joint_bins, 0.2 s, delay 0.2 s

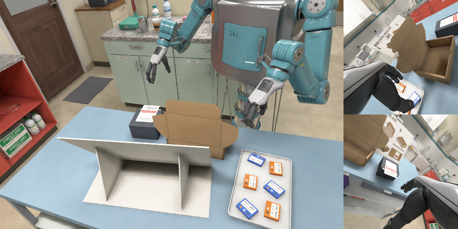R joints 6 35 -2 141 27 -98 28, 381 -278 144, 0 0 -100, 100 0 0, 96, tips 15 -12 123, 21 106 124, 4 106 125. L joints 20 17 -5 132 18 -108 12, 429 235 166, 0 0 -100, -100 10 0, 59, tips 15 -9 124, 21 -84 126, 4 -83 125. Torso joints 381. Base. Camera 1012 478 676, -52 -59 -62, -69 72 -11

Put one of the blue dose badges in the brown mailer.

128 128 128 128 128 128 128 255 128 128 128 128 128 128 128 128 128 151 132 129 89 136 141 113 132 127 129 128 128 128 128 128 129 128 128 128 128 128
